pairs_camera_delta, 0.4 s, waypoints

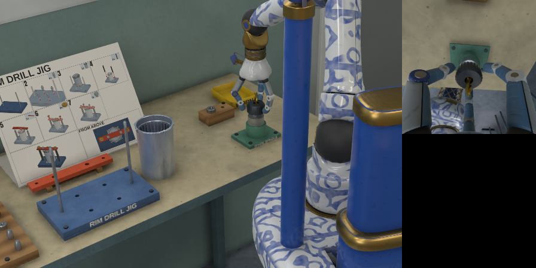R 159 -85 1893, 5 87 49, 98 -12 12, 61, tips 0 -39 146, 33 19 147, -34 19 146. Base. Camera 982, -5 -87 -50

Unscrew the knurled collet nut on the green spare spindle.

position x=+1 y=+1 z=+0 rotation rx=+2.2 ry=+40.8 rz=+22.9 grip=-9 thumb thumb_x=+0 thumb_y=+4 thumb_z=+0 index index_x=-4 index_y=-3 index_z=+0 middle middle_x=+4 middle_y=-2 middle_z=+0 | base forward=+0 left=+0 turn_left=+0.0
